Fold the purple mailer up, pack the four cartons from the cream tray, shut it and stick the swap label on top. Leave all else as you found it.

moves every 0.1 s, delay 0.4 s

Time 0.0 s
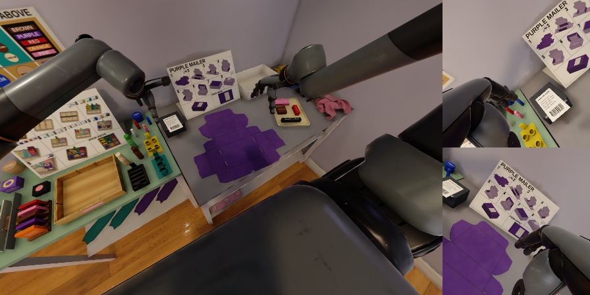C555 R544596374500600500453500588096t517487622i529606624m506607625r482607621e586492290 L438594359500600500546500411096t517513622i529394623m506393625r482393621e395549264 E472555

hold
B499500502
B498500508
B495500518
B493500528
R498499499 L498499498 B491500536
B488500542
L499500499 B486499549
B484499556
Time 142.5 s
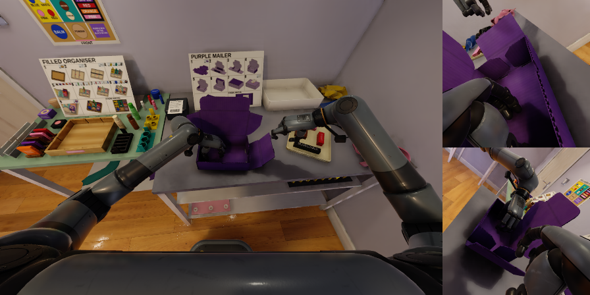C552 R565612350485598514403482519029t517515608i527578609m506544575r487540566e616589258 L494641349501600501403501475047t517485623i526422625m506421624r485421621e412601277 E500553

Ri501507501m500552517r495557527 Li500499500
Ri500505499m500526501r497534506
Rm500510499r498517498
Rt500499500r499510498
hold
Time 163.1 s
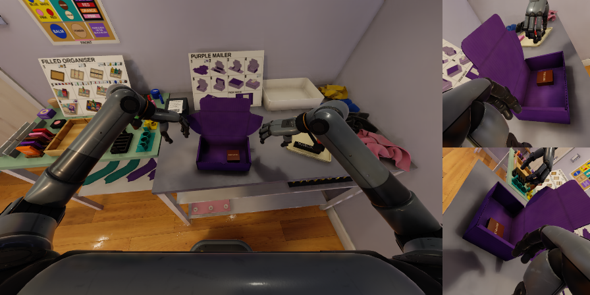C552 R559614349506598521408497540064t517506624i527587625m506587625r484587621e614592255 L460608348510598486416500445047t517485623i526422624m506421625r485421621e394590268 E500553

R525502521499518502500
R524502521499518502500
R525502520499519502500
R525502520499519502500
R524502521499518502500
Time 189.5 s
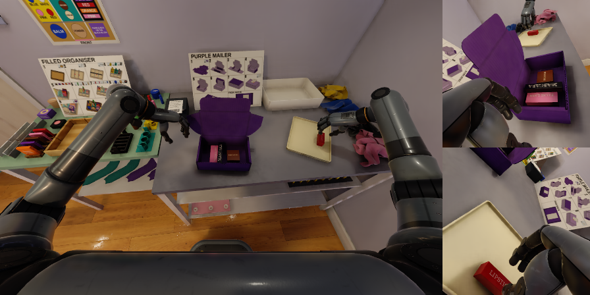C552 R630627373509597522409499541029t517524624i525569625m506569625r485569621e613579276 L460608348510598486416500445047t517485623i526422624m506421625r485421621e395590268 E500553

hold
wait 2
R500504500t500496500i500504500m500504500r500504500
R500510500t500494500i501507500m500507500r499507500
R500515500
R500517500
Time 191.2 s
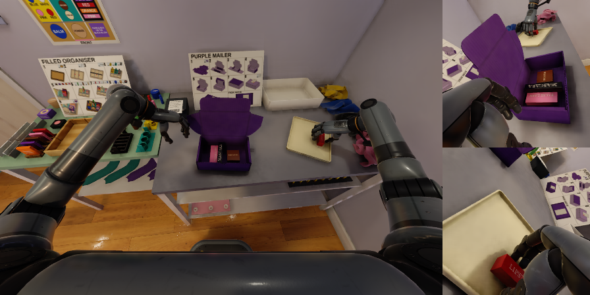C552 R630639373509597522409500541041t517518624i526576625m506576625r485576621e610582278 L460608348510598486416500445047t517485623i526422624m506421625r485421621e394590268 E500553

Ri499494500m500494500r501494500
Rt500506500i499493500m500494500r501494500
Rt500505500i499493500m500494500r501494500
Rt500504500i499493500m500494500r501494500
Rt500500499i500498499m500494499r501494500
Rt500506499i500496499m500499499r501493500
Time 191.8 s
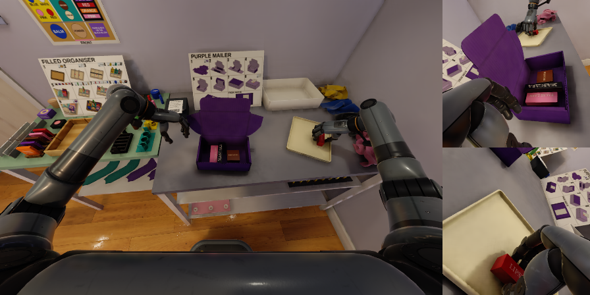C552 R630639373509597522409500541027t517526624i525569625m506569625r485570621e610582277 L460608348510598486416500445047t517485623i526422624m506421625r485421621e394590268 E500553

Rt501514496i499493497m500498498
Rt502521494i499490497m500497498r500497499
Rt502521494i499489497r500496498
hold
Rr500496499
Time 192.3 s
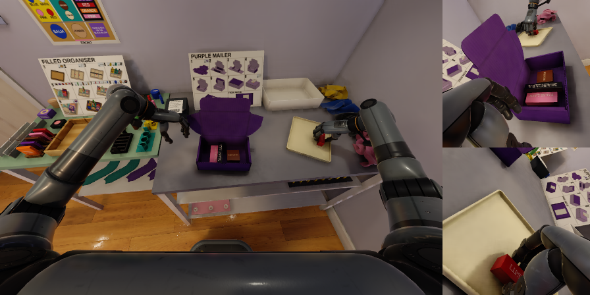C552 R630639373509597522409500541021t517527624i525565625m506565624r486563622e610582277 L460608348510598486416500445047t517485623i526422624m506421625r485421621e394590268 E500553

Rt501519494r500497499
hold
hold
R499482500
R497465499
R484464493501498500500
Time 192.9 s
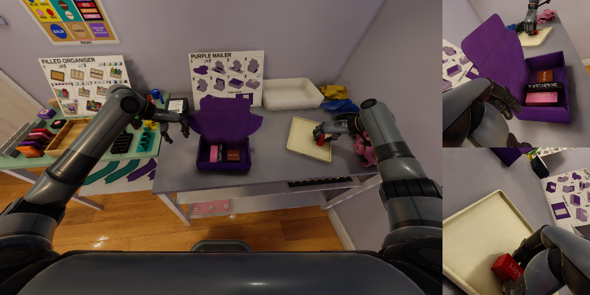C552 R630639373509597522409500541020t517528624i525565625m506565624r486563622e610582277 L460608348510598486416500445047t517485623i526422624m506421625r485421621e394590268 E500553

R468472487500496500500
R457482484500496500500
R452490482500495500500
R449493481500495501500e505508478
R449493481499495501500
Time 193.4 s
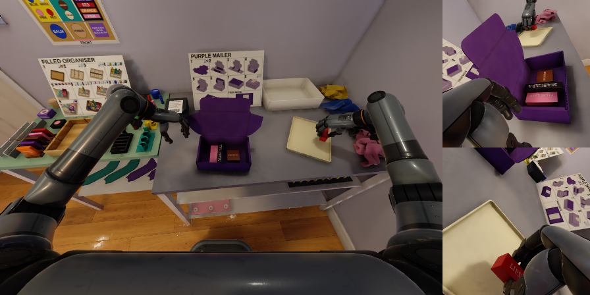C552 R625626371509597522408500539020t517528624i525565625m506565624r486563622e615583270 L460608348510598486416500445047t517485623i526422624m506421625r485421621e394590268 E500553

R449493481499494500500
R448493482500494500500
R448493482500495501500
R449494481500495501500
R449493481500494501500
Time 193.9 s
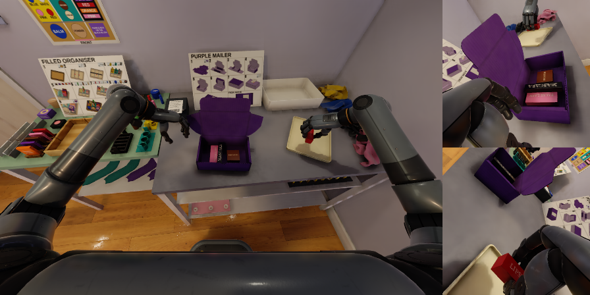C552 R598621361508597523405500531020t517529624i525565625m506565624r486563622e617587258 L460608348510598486416500445047t517485623i526422624m506421625r485421621e394590268 E500553

R449493482500494501500
R449494484500495501500
R448495486500495500500
R446497491500494500500
R445500497500494500500
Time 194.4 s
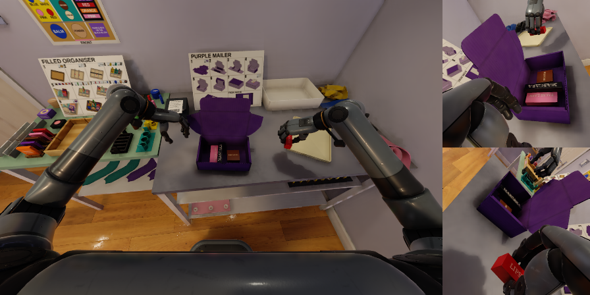C552 R569617351505597524402500520020t517529624i525565625m506565624r486563622e616590255 L460608348510598486416500445047t517485623i526422624m506421625r485421621e394590268 E500553

R445502501500494500500
R445504503500494501500
R448508504500495501500
R454513503500495500500e473511520
R471523502
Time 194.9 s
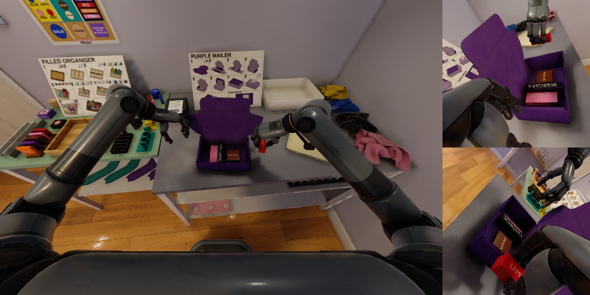C552 R539616346503597524401500510020t517529624i525565625m506565624r486563622e608594266 L460608348510599486416500445047t517485623i526422624m506421625r485421621e394590268 E500553

R489532501
R499531499
R501524499501500501500
R500515500
R500509500
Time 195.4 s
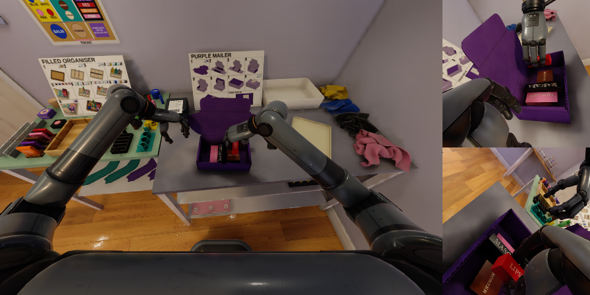C552 R517624347501597523400501502020t517529624i525565625m506565624r486563622e597599274 L460609348510598486416500445047t517485623i526422624m506421625r485421621e395590268 E500553

hold
Rm500497499r500495498
hold
hold
Rt496491499i500505500m500504499r500504500
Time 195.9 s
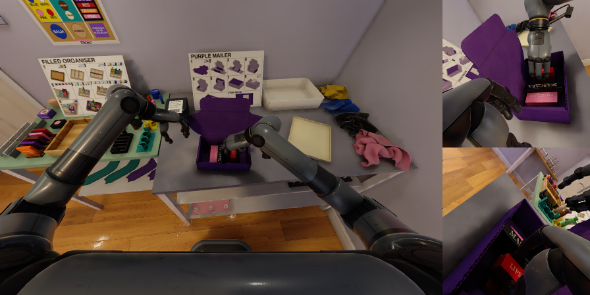C552 R517634347501597524400500502020t517529624i525565625m506565624r486563622e597601271 L460608348510598486416500445047t517485623i526422624m506421625r485421621e395590268 E500553

Rt496490499i501508501m500507501r500504499
Rt496489499m500508502
R500500500t498493500i501508501m500508502r500505500
Rt500500501i501508501m500508502r499506501
Rt501504501i501508501m500508502
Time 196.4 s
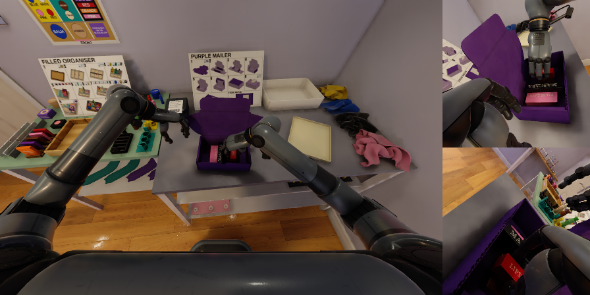C552 R517634347500597524400500502024t515526623i525566625m506566624r486565621e597601271 L460608348510598486416500445047t517485623i526422624m506421625r485421621e395590268 E500553

Ri501508500m500508501
Ri501508500m500508501
Ri501508499m500507500
Ri501507500m500507500
Ri501505500m500506500
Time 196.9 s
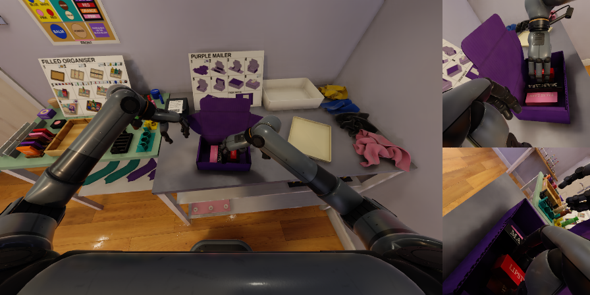C552 R517634347500597524400500502043t513520624i527580627m506579627r485572621e597601271 L460608348510598486416500445047t517485623i526422624m506421625r485421621e395590268 E500553

Rm500506499
Ri500504500m500506499
Ri500504500m500506499
Ri500504499m500506499
Ri501506499m500506499
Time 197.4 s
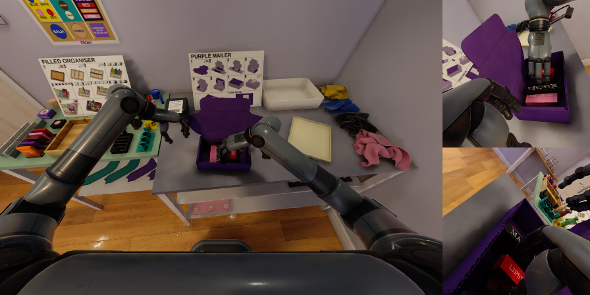C552 R517634347500597524400500502053t514522624i528591627m506590628r485572621e597601271 L460608348510598486416500445047t517485623i526422624m506421625r485421621e395590268 E500553

Rm500506499
Ri500503500m500505499
Ri500503499m500503499
Ri500503499
hold
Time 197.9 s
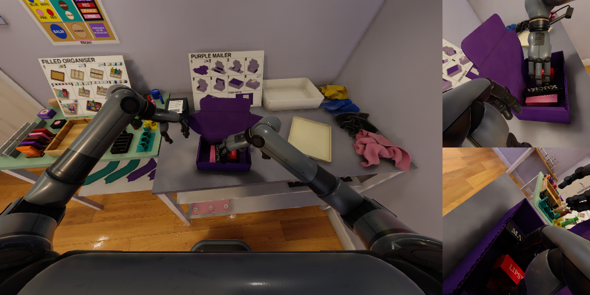C552 R517634347500597524400500502061t514522624i528599626m506599626r485572621e597601271 L460608348510598486416500445047t517485623i526422624m506421625r485421621e395590268 E500553

Rt503502500i500497500m500496500r500498500 L496501502498496499500t500505500i501495500m500495500r500495500
Ri499490500m500490500 L490504506496490497500
R499489499i499491499m500488500 L486506509495487496500
R499471498m500489500 L485506510495486495500i500498500
R508464495501501500500i500495499m500488500 L485506510495485495500t500501500
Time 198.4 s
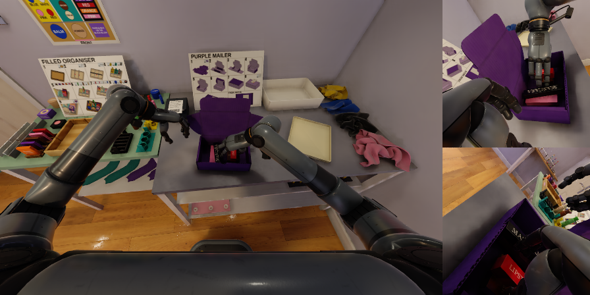C552 R517634347500597524400500502064t514522624i529601625m506603625r485572621e597601272 L460608348510598485417500445047t517485623i526422624m506421625r485421621e394590268 E500553

R523471488503501500500t500497500i499490500m500488500 L485507510495485495500
R534486483506500500500i499488500m500488500 L490505507496488496500
R539502483507500500500i499488500m500488500
R532513488505500500500t500498500i499488500m500494500
R516517497i500495500m500495500
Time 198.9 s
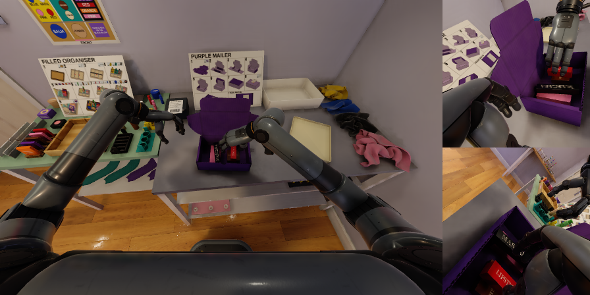C552 R519623346501597526400500503047t517523624i527588625m506585625r485570621e602598270 L453612353523595480434500425057t517490623i527417624m506416625r484417621e395592264 E500553

R503517503i500498500m500499500 L498500501500500500500
R498516505t501511498i500496499m500496499e494507499
R499512503t500502500i500497500m500499500
Rt501507499i500496499m500497499
Rt500498501i500501500m500501500
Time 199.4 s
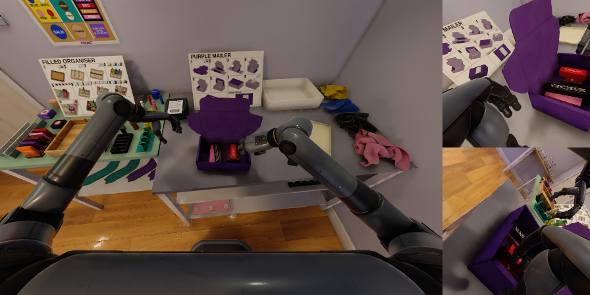C552 R533626341500594534400499503036t516520624i526572625m506572625r485570621e609597257 L451612354527594479440500420057t517490623i527417624m506416625r484417621e394592264 E500553

Ri500501500
hold
R500500500t500505500i500497500m500496500r501494500 L501500500
Ri500496500
Rt500505500m500495500r501494500
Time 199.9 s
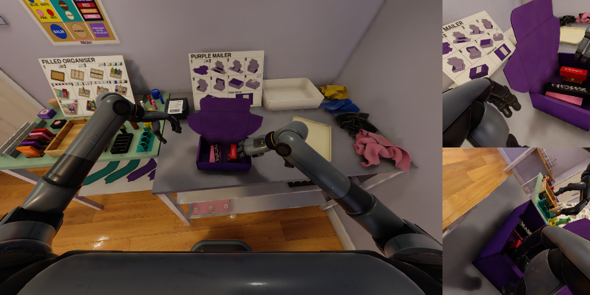C552 R533630341501594534400500503030t517524624i526570624m506570624r485570621e608599257 L450612354527594479440500420057t517490623i527417624m506416625r484417621e394592264 E500553

Rt500504500i500496500m500495500r501494500
Rt500504500i500496500m500496500r501494500
Rt500504500i500496500m500495500r501494500
Rt500504500i500496500m500495500r501494499
Rt500504500i500496500m500495500r501494499
Rt500505500i500496500m500495500r500499499
